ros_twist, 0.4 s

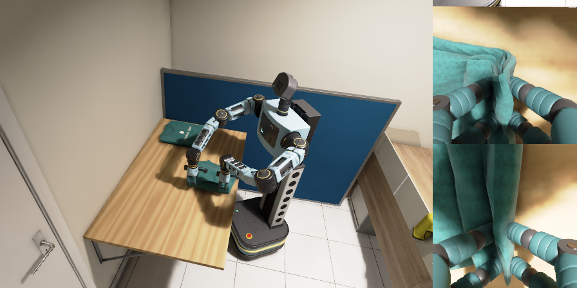R 563 -20 53, 0 0 -100, 50 87 -1, 2, tips 18 -10 128, 19 8 128, -19 10 129, -19 -9 128. L 396 78 53, 0 0 -100, 50 87 0, 5, tips 19 7 132, 19 -14 131, -19 -10 132, -19 8 132. Base. Camera 882 1059 1259, -30 -72 -62, -94 33 8

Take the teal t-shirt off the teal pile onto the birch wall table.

right_twist: {linear: {x: 0.005, y: 0.005, z: 0.001}, angular: {x: 0.00, y: 0.00, z: 0.00}}
right_gripper: {position: 0.055}
right_thumb: {thumb_x: 0.000, thumb_y: -0.112, thumb_z: 0.035}
right_index: {index_x: 0.000, index_y: 0.142, index_z: 0.059}
right_middle: {middle_x: 0.000, middle_y: 0.147, middle_z: 0.061}
right_ring: {ring_x: 0.000, ring_y: -0.145, ring_z: 0.059}
left_twist: {linear: {x: 0.003, y: 0.005, z: 0.001}, angular: {x: 0.00, y: 0.00, z: 0.00}}
left_gripper: {position: 0.055}
left_thumb: {thumb_x: 0.000, thumb_y: 0.141, thumb_z: 0.042}
left_index: {index_x: 0.000, index_y: -0.156, index_z: 0.067}
left_middle: {middle_x: 0.000, middle_y: -0.161, middle_z: 0.071}
left_ring: {ring_x: 0.000, ring_y: 0.170, ring_z: 0.073}
cmd_vel: {linear: {x: 0.000, y: 0.000}, angular: {z: 0.000}}
